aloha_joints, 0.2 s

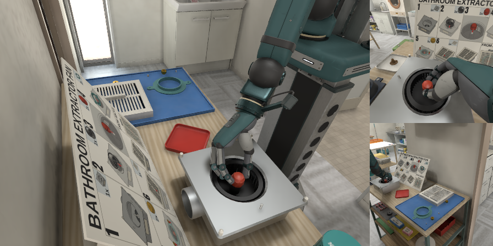R joints -28 42 113 -19 56, 566 314 81, 3 58 -81, 97 -23 -12, 22, tips 13 26 124, 22 64 125, 4 63 124. Torso joints 713. Base. Camera 837 544 496, -38 -67 -64, -89 45 5
[-0.495, 0.740, 1.972, -0.333, 0.970, 0.23, 0.013, 0.026, 0.124, 0.022, 0.064, 0.125, 0.004, 0.063, 0.124, 0.713, 0.000, 0.000, 0.000]

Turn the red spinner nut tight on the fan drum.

[-0.502, 0.733, 1.935, -0.261, 0.782, 0.30, 0.013, 0.023, 0.124, 0.022, 0.068, 0.125, 0.004, 0.068, 0.124, 0.713, 0.000, 0.000, 0.000]
